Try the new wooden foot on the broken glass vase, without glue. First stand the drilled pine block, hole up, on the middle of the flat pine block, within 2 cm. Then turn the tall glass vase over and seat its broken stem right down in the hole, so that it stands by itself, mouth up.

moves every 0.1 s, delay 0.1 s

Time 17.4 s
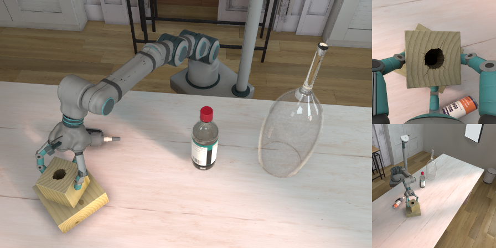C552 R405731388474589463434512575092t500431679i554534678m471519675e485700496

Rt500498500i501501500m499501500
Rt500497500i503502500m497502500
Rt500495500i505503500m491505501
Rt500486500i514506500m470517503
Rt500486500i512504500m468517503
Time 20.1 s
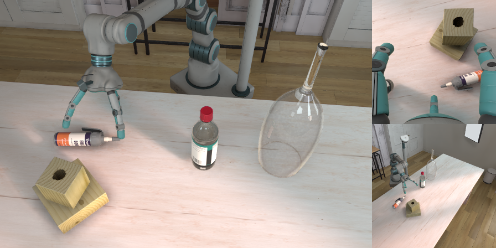C552 R436703417494584446432536564185t500394679i592553679m409553679e504667534

R542483527494496491500
R543484526494495491500
R543485526494495492500
R543486526495496492500
R544486525495496492500
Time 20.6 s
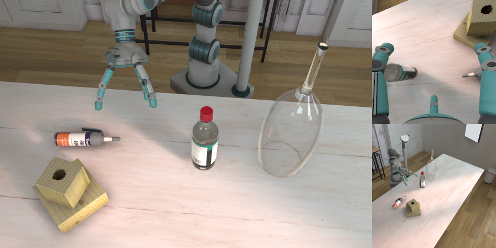C552 R460694431510576436434554553185t500394679i592553679m409553679e516662556

R545488524494496492500
R546489523494495491500
R546490523495495491500
R546491522495495492500
R547492521494496492500
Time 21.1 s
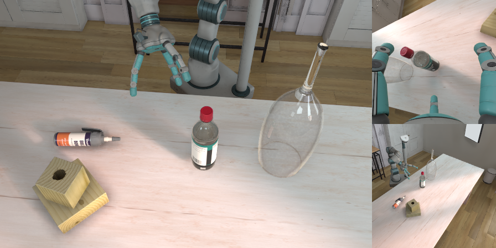C552 R486688443526565429440569541185t500394679i592553679m409553679e528663576

R548494519494496492500
R549495518494495492500
R549497515494494491500
R550499514494495491500
R550502511494495491500
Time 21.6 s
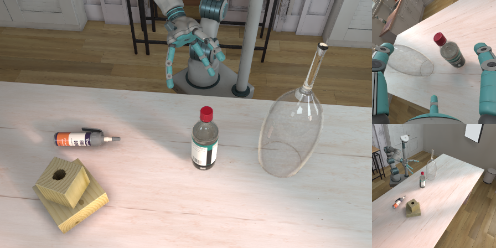C552 R513685453540551424449581527185t500394679i592553679m409553679e534670596

R551503509494494491500
R551507504494494491500
R551509501493494491500
R550513496493494490500
R548516492493495490500
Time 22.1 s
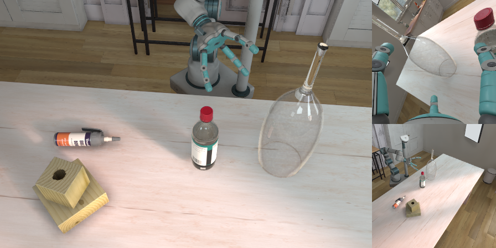C552 R542688455555533423461591512185t500394679i592553679m409553679e528677611

R545520487494495492500
R541520483495496493500
R533520482497497495500
R526517484498498496500
R517511488
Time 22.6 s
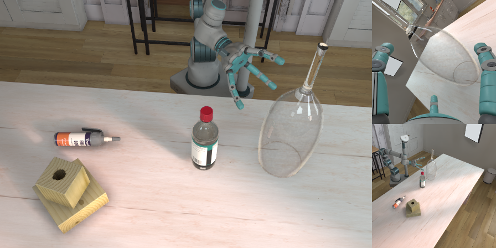C552 R564698448563519425473596502185t500394679i592553679m409553679e517675607

R509507492
R504503496
hold
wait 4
Rt500496497i503502497m496502497
Rt500486492i512507492m488507492
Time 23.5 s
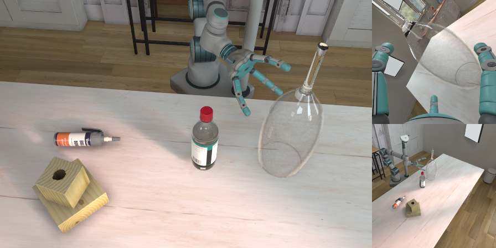C552 R568701445564518425474597501185t500394679i592553679m409553679e516673602

Rt500478485i519512486m480511486
Rt500478483i520512484m479512484
Ri514508488
hold
hold
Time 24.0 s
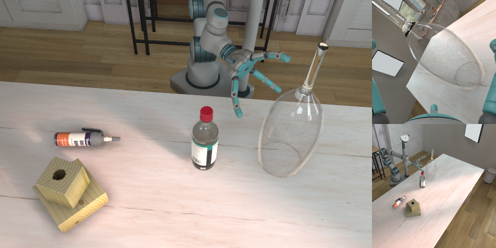C552 R568701445564518425474597501185t500369661i613565663m387566663e516673602

hold
R503500497
R506501493
R510503488
R515503483
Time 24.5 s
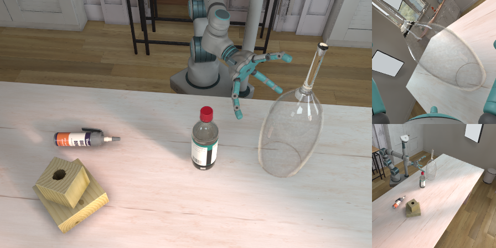C552 R570701443564518425474597501185t500367659i615566662m385567661e516672600

R519505479
R520504478
R519504478
R518504480
R516504482
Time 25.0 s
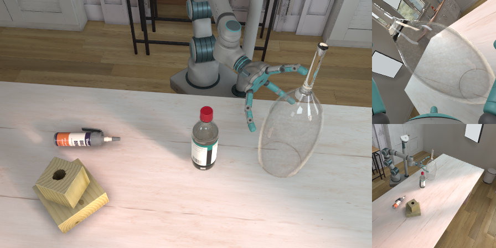C552 R580704431564518425474597501185t500367659i615566662m385567661e515668586

R514503485
R511503487
R509502489
R506501493
R504500496
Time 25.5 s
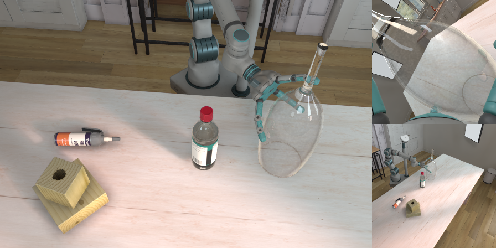C552 R586705423564518425474597501185t500367659i615566662m385567661e516666576

hold
R500500499
hold
hold
Rt500506505i495497503m505497503
hold
